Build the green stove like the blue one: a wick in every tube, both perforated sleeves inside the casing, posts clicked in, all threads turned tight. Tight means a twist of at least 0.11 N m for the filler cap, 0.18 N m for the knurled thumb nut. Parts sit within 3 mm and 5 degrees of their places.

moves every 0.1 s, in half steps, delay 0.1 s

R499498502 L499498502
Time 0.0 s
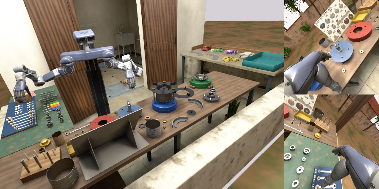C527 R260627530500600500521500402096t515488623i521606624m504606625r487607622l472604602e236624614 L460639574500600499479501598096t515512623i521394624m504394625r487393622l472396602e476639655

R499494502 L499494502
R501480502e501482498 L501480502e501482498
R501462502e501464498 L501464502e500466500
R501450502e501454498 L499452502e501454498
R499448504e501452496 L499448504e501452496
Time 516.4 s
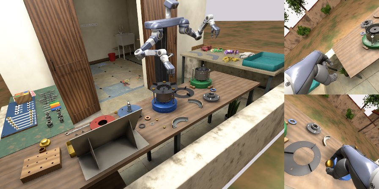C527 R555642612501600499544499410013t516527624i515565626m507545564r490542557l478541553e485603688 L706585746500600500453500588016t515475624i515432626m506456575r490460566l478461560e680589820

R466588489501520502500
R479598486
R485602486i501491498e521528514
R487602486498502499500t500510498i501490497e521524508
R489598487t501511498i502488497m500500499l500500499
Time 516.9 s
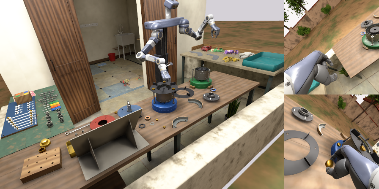C527 R548667608500600500533501406013t516527624i515565626m507545565r490542557l478541553e490611693 L706585745500600500453500588016t515475624i515432626m506456575r490460566l478461560e681589820

R489590489t501513497i502487496r500501499
R491570494t501514496i502486496m500500498
R496550499t501516496i502485496l500501499
R499528502
Rt501511497i502489497r499500499
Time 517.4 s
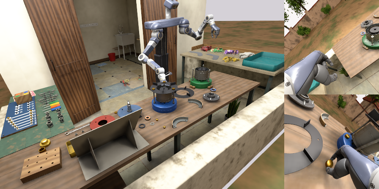C527 R546687606500600500532500405012t516528624i515565626m507545563r490543556l478542551e495616693 L706585745500600500453500588016t515475624i515432626m506456575r490460566l478461560e681589820

Rt500509498i501491498
Rt501511497i502489497
Rt501513497i502488497
Rt501514496i502486496
Rt501512497i502489497
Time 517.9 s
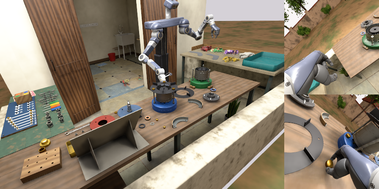C527 R546687606500600499532499405012t516528624i515564626m507545563r489543556l478542551e495616693 L706585746500600500453500588016t515475624i515432626m506456575r490460566l478461560e681589820

Rt500504499i500496499
Rt500499500i500501500
Rt500498500i500502500
Rt500497500i500504500
Rt500496500i500505500
Rt500493500i500508500m500499505r500498504l501498503
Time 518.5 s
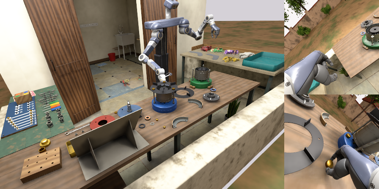C527 R546687606500600499532499405016t515525624i515567625m507545563r489543556l478542551e495616693 L706585746500600500453500588016t515475624i515432626m506456575r490460566l478461560e681589820

Rt500493500i500508500m500498507r500499504l501497504
Rt500493500i500507500m499499508r501498507l500499503
R498502501m499500506l500500502
Rr500500503
Rt500502500i500499500m500501503r500500503l501499505
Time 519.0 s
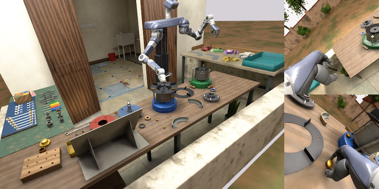C527 R546687606500600499532499405025t515519624i515574625m506543572r490540563l478540555e495616693 L706585746500600500453500588016t515475624i515432626m506456575r490460566l478461560e681589820

R498502501499500502500t500509499i501493499m500501500r500500501l501499503
R501502504495500517500t500515498i501487498m500500497r500500497l501500499
R505504505491500535500t500515498i501487498r500500497
R509504505486500546500t501511498i501491498m500500497r500500497e538522496
R508506502482500553500t501502500i500499500m500500497r500500497l501501498e542520489
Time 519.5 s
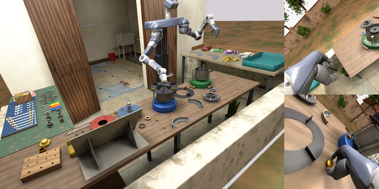C527 R547687606483598495532500405012t515528623i516566624m506543570r490540562l479540556e500619693 L706585746500600500452500588016t515475624i515432626m506456575r490460566l478461560e681589820

R507508504481500555500t500497501i499504501m500500497l500500498e546518483
R505508503481502555500r500501499l500500499e547514477
R503508503482502551500m500500501r500501502l500500502
R499508502485500541500t501496501i500504501m500500503r500500503
R498504501489500524500
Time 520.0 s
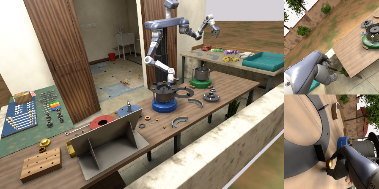C527 R548687606440577480532500405015t514526624i515568625m506543568r490541561l479540555e511622687 L707585746500600500453500588016t515475624i515432626m506456575r490460566l478461560e681589820

R496502501495502511500m500500503r500500502l500499502
Rt501498500i500501500
R496500501500500500500
hold
hold
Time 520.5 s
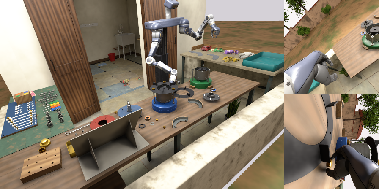C527 R547687606434572477533500405019t514524624i515571625m506543572r490541564l479539558e513622687 L706585746500600500453500588016t515475624i515432626m506456575r490460566l478461560e680589820

Rt501504500i500496500
Rt501509499i501491499
Rt502514497i502487497m500500497r499500497l501501498
Rt502514497i502486497
Rm500500497r500500497l501501498
Rm500500497r500500497l500500498
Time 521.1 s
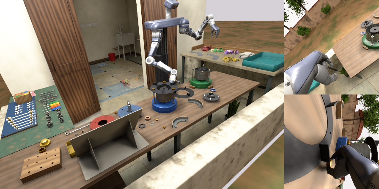C527 R547687606434572477533500405009t515530624i515565625m506543569r490541561l479540556e513622687 L706585746500600500453500588016t515475624i515432626m506456575r490460566l478461560e681589820

Rt501512497i501487497m500500497l500500498
Ri502487496m500500497r500501497l500500498
hold
Ri502487496m500501498r500501498l500501498
R498486501
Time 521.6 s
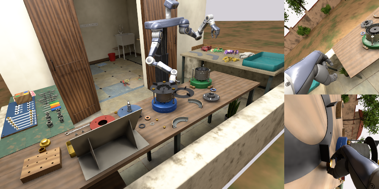C527 R547687606434572477533500405009t514530624i515565625m506543565r490542558l479540553e513622687 L706585746500600500453500588016t515475624i515432626m506456575r490460566l478461560e680589820

R498472501
R496464499t501508498i501491498m500501499r500501499l500501499
R496460501t501505499i501495499
R498442501m500500501r500501500l501500500e485490494
R499424502r500500501l501499501e482486489
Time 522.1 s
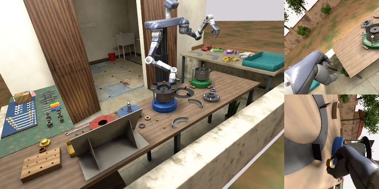C527 R547679606434572477532500405011t515530624i515565625m506545563r490543556l478542551e509621687 L706585746500600500453500588016t515475624i515432626m506456575r490460566l478461560e680589820

R498410499e483484487
R498404499e483484485
R498400501i501493499m500500501e487480480
R498400501t500507498i501492498e490478477
R498400501t500509498i501490498m500500499l500501500e493476471
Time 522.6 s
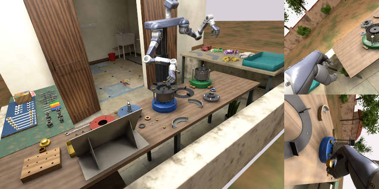C527 R547654606434572477533500405011t515529624i515565625m506544565r490543557l479541552e505616683 L706585746500600500453500588016t515475624i515432626m506456575r490460566l478461560e680589820

R500400500t501510497i502489497r499500499l500501499e496474468
R498402499t501512497i502488497e499472465
R498408501t501513496i502487496m500501499r500501499e502470463
R498424501
R499444502
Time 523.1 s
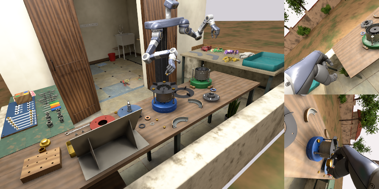C527 R547628606434572477533500405010t515530624i516565625m507545563r490543556l478542551e504609675 L706585745500600500453500588016t515475624i515432626m506456575r490460566l478461560e681589820

R498468501t501510498i501489497
Rt501506499i501493498
R498498499t501505499i500495499m500499501
Rr500499501l500500501
Rm500499502
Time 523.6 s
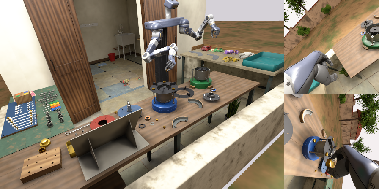C527 R547623606434572477532500405011t515529624i515565625m507545563r490543556l478542551e504608673 L706585746500600500453500588016t515475624i515432626m506456575r490460566l478461560e681589820

Rl501499501
hold
hold
hold
R498500501
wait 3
B504495500
B510485500
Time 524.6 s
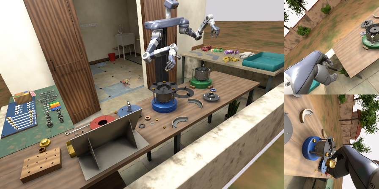C527 R547623606434572477532500405011t515529624i515565625m507544565r490542557l479541552e504608672 L706585745500600500453500588016t515475624i515432626m506456575r490460566l478461560e680589819

B517474500
B523465500
B528458500
B532452500
Rt499505499i501494498r500500501 B535448500
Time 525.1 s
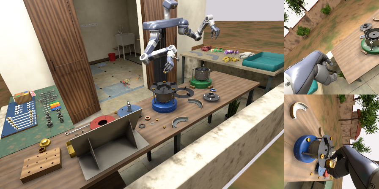C527 R539623587434572477532500405011t515529624i515565625m507544565r490542557l479541552e495608651 L698585726500600500453500588016t515475624i515432626m506456575r490460566l478461560e671589798

B536447500
R499498504 B535448500
B533450500
B530455500
B525462500
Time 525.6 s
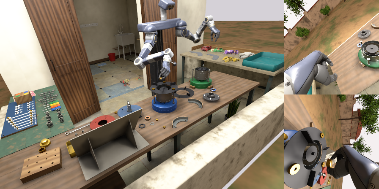C527 R526623555434572477532500405011t514529624i515565625m507544565r490542558l479541552e482608620 L685585695500600500452500588016t515475624i515432626m506456575r490460566l478461560e658589767

B519471500
B513480501
B507490501
hold
Rt502506499
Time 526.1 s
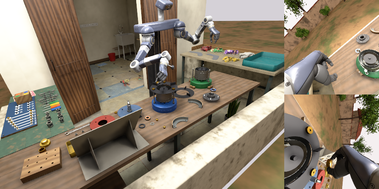C527 R520623542434572477532500405011t514529624i515565625m507544565r490542558l479541552e477608610 L679585682500600500452500588016t515475624i515432626m506456575r490460566l478461560e653589757

hold
hold
hold
hold
hold
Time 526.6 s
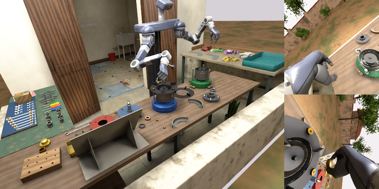C527 R521623543434572477533500405011t515529624i515565625m507544565r490542558l479541552e478608610 L680585682500600500452500588016t515475624i515432626m506456575r490460566l478461560e654589757

hold
hold
hold
Rt500506498e491480487
Re476452473
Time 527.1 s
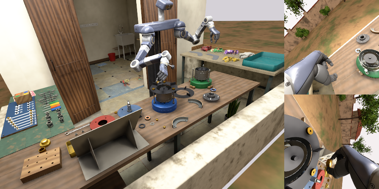C527 R521623543434572477533500405011t515529624i515565625m507544565r490542558l479541552e477606609 L680585683500600500452500588016t515475624i515432626m506456575r490460566l478461560e654589757

Re469432467
Re472424466
Re478422467
R499498502e484420469
Re492418469
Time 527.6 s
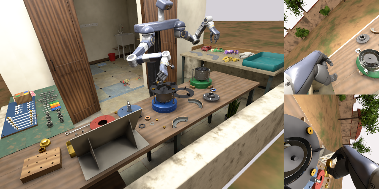C527 R520623543434572477532500405011t515529624i515565625m507544565r490542558l479541552e470586600 L679585682500600500452500588016t515475624i515432626m506456575r490460566l478461560e653589757

Re497418472
Re500412475
Re508410477
Rt499506499e518416480
Rt499505499e521416485
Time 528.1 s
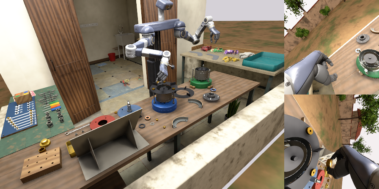C527 R521623543434572477533500405011t515529624i515565625m507544565r490542558l479541552e471563594 L679585682500600500452500588016t515475624i515432626m506456575r490460566l478461560e654589757

Re528420487
R498498501t501506499e520448493
Re507480498
hold
hold
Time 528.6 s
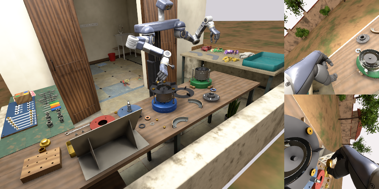C527 R521623543434572477533500405011t514529624i515565625m507544565r490542558l479541552e475551592 L680585682500600500452500588016t515475624i515432626m506456575r490460566l478461560e654589757

hold
R516500525500492500500
R536500553500482500500
R551498574500476500500e521500491
R558498584500472500500e528498487
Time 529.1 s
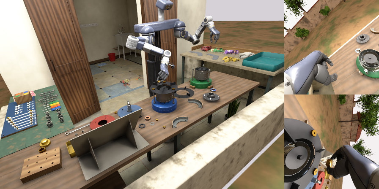C527 R526623550437572472541500409011t514529624i515565625m507544565r490542558l479541552e477552591 L679585682500600500452500588016t515475624i515432626m506456575r490460566l478461560e654589757

R562498587500470500500e538502483
R563500589500470500500
R561500589500470500500
R562500587500470500500e562518477
R562500587500470500500e576520479
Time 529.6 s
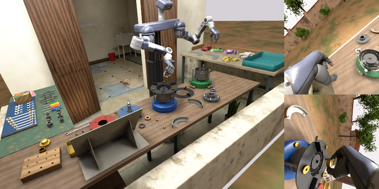C527 R543623573447572455565500424011t514529624i515565625m507544565r490542558l479541552e489555586 L680585682500600500452500588016t515475624i515432626m506456575r490460566l478461560e654589757

R561500589500470500500i501495499e582524480
R559500588502470501500e585526485
R560498586502470501500e595524492
R560500586500472500500e600528496
R560500586500470500500e602532506
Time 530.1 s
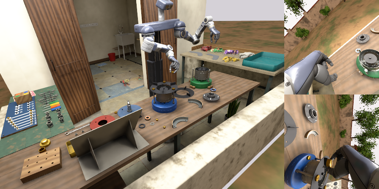C527 R561623596462572442584500445011t514529624i516565625m507544565r490542558l479541552e514562583 L680585682500600500452500588016t515475624i515432626m506456575r490460566l478461560e654589757

R560500586500470500500e606524516
R560500586500470500500
R560498586500470500500
R560500586502470501500
R558502586502470499500e584512543
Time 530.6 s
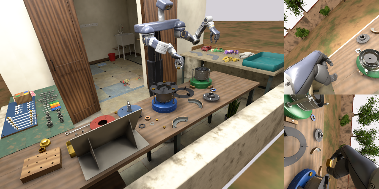C527 R579623619480572433596500471011t514529624i516565625m507544565r490542558l479541552e542569590 L680585683500600500452500588016t515475624i515432626m506456575r490460566l478461560e654589757

R558504584501470498500e579508546
R558512584501468498500e572508550
R557522581500468500500e562510548
R554532578500468500500t502506499i501494499e554512547
R552542576501468498500t502508498i501492498r499500499e546514545
